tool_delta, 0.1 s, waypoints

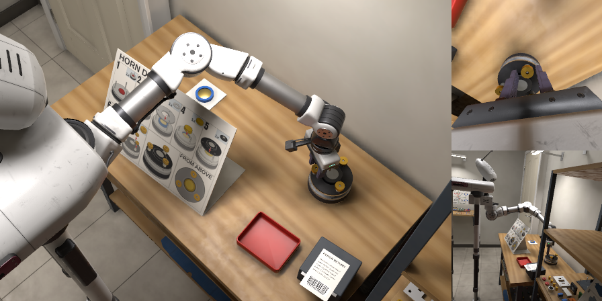R 230 1299 737, 0 100 1, -35 -1 94, 36. Base. Camera 2195, -1 85 52, 100 1 0

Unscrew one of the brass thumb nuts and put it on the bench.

R500501505500500500476 B500500500
